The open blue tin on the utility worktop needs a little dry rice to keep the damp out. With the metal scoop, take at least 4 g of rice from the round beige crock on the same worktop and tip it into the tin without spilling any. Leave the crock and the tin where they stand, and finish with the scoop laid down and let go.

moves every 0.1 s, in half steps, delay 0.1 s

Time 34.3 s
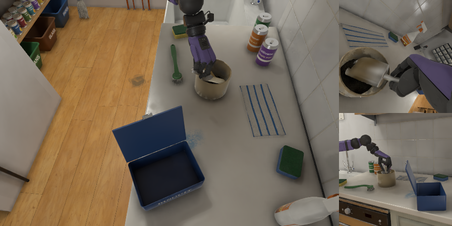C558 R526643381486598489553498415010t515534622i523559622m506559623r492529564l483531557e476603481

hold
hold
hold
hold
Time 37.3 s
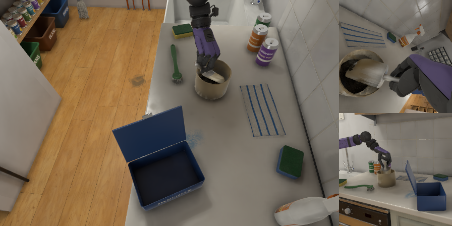C558 R527636382476596483553499415010t515534622i523559622m506559623r492529564l483531557e482600481

R513464506480498534500
R513474508480496534500t504520492i498488496
R511486507479496532500
R511496507480496530500
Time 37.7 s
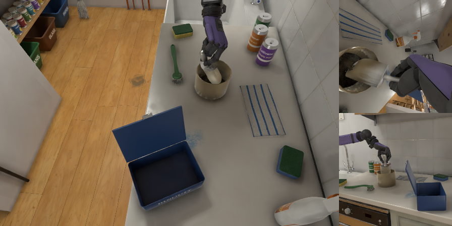C558 R529629383456585470555499417010t515534622i524559622m506559623r492529564l483531557e492594483

R511504507483496526500
R511506507486496521500
R508506506490498516500
R503504503494498508500
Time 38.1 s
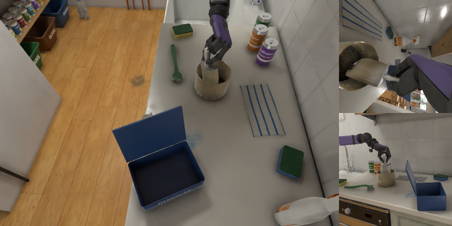C558 R531629384443572459557499418010t515534622i524559622m506559623r492529564l483531557e497593486

hold
hold
hold
hold
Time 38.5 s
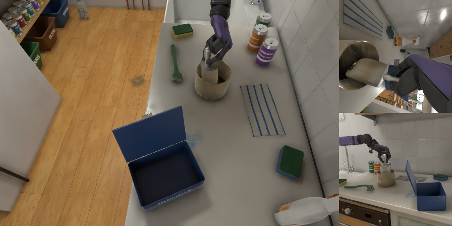C558 R531630384442570458558499419010t515534622i524559622m506559623r492529564l483531557e497593487

hold
hold
R499500498
hold
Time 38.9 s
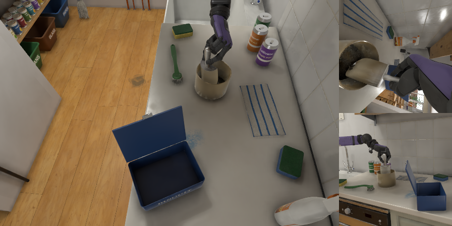C558 R531630384442570458558499419010t515534622i524559622m506559623r492529564l483531557e497593487

hold
R502500499
hold
hold
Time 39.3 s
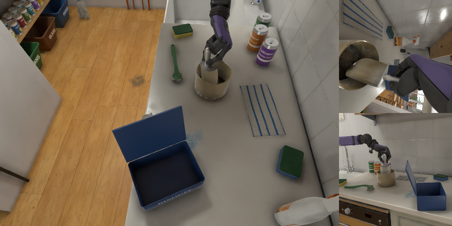C558 R531630384442570458558499419010t515534622i524559622m506559623r492529564l483531557e497593487

hold
hold
hold
hold
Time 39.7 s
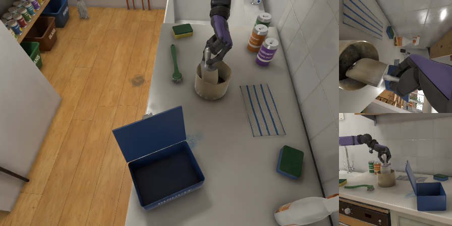C558 R531630384442570458558499419010t515534622i524559622m506559623r492529564l483531557e497592487

R497510499499502498500
R493520498501502496500
R487518494506502487500t502519492m500490495
R486508490512502479500
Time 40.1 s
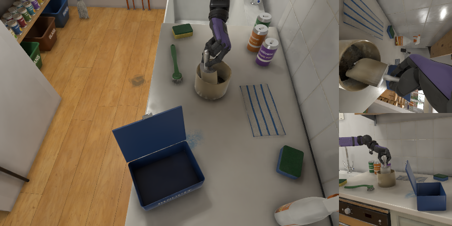C558 R530633384443571459557498418010t515534622i524559622m506559623r492529564l483531557e497593487

R486506488515504476500
R484508490517504475500
R487512494517504474500
R488516495517506474500
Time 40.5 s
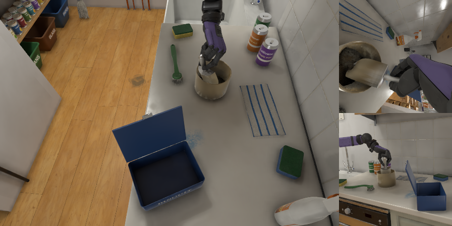C558 R528634382456584469555498416010t515534622i524559622m506558622r492529564l483531557e492596484

R491518497519504473500
R495520497519502473500
R496524499517500474500
R497524499515500474500t504520492m499491496
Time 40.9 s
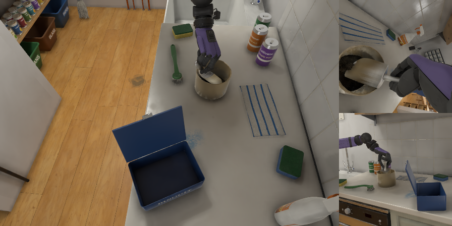C558 R527639382472594481552498415010t515534622i524559622m507559622r492529564l483531557e485599482

R492522496513500477500
R492524494512500479500
R494522496512500479500
R495520497510500480500
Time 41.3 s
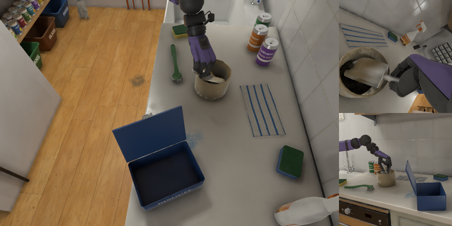C558 R526643381487599490552498414010t515534622i524559622m506559623r492529564l483531557e477603481

R497518499509498482500
R498516501508498487500
R500510500506500492500
hold
